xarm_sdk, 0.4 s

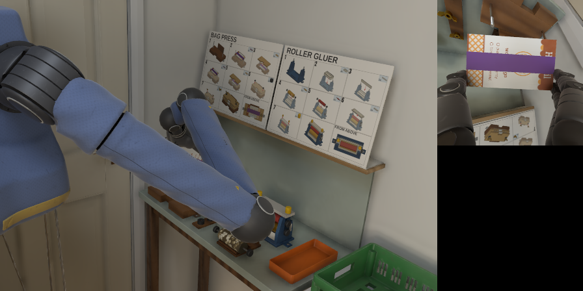R 724 -71 239, 68 29 -67, -23 96 18, 152, tips 0 -95 175, 15 94 176, -15 96 175. Base. Camera -421 -1088 837, 74 57 -35, 63 -78 5
arm.set_servo_cartesian([723.6, -71.3, 239.0, 165.1, 46.0, -177.0])
arm.set_gripper_position(850)
arm.move_thumb(0.0, -95.1, 174.8)
arm.move_index(15.2, 93.9, 175.5)
arm.move_middle(-15.2, 95.7, 174.9)
base.move(0.0, 0.0, 0.0)

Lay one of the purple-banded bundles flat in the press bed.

arm.set_servo_cartesian([728.0, -69.1, 229.5, 168.0, 38.4, -177.3])
arm.move_thumb(0.0, -82.4, 179.8)
arm.move_index(15.2, 84.5, 179.1)
arm.move_middle(-15.2, 84.1, 179.4)
base.move(0.0, 0.1, 0.0)
